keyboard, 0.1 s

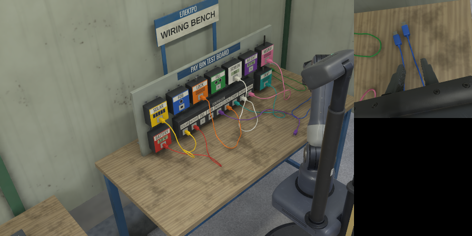R 638 1168 1778, 30 87 40, 81 -1 -59, 34. Base. Camera 1242, -5 58 81, 100 8 0

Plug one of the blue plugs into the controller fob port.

> d6 f4 w18 q1
